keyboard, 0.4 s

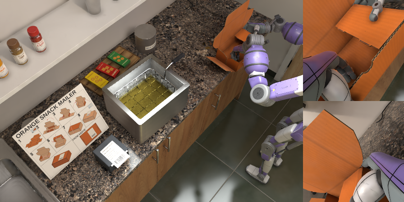R 534 1246 1291, -67 5 -74, -72 15 67, 96, tips 18 -9 124, 21 99 125, 4 107 125, -13 107 121. L 500 1299 1137, 11 97 -21, 42 -24 -87, 52, tips 16 -12 124, 21 -79 125, 4 -80 124, -13 -77 121. Base. Camera 2234, 0 83 55, 100 1 0

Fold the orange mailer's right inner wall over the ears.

R> x15 thumb 13 -3 2 L> x1
